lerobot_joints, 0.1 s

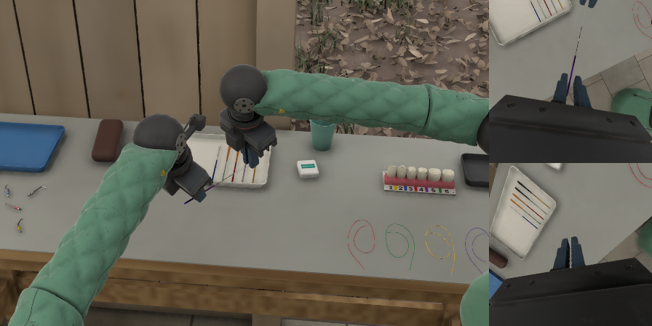R joints 82 57 -74 102 -109 105 137, 806 -419 168, 12 -26 -96, -99 8 -14, 6. L joints 82 9 -74 84 -97 74 -24, 818 -269 169, 9 -48 -87, -99 7 -14, 13. Torso joints 573. Camera 27 538 1069, 51 -62 -59, -77 -64 0
{"right_j1.pos": 82.5, "right_j2.pos": 57.1, "right_j3.pos": -74.1, "right_j4.pos": 102.4, "right_j5.pos": -108.7, "right_j6.pos": 105.1, "right_j7.pos": 136.6, "right_grip.pos": 5, "left_j1.pos": 81.6, "left_j2.pos": 8.9, "left_j3.pos": -74.3, "left_j4.pos": 83.6, "left_j5.pos": -97.0, "left_j6.pos": 73.8, "left_j7.pos": -23.7, "left_grip.pos": 12, "t1.pos": 572.5}

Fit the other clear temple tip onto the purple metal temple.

{"right_j1.pos": 82.4, "right_j2.pos": 57.1, "right_j3.pos": -74.1, "right_j4.pos": 102.3, "right_j5.pos": -108.7, "right_j6.pos": 105.0, "right_j7.pos": 136.5, "right_grip.pos": 0, "left_j1.pos": 80.6, "left_j2.pos": 10.0, "left_j3.pos": -73.5, "left_j4.pos": 84.5, "left_j5.pos": -96.5, "left_j6.pos": 72.5, "left_j7.pos": -24.6, "left_grip.pos": 12, "t1.pos": 572.7}
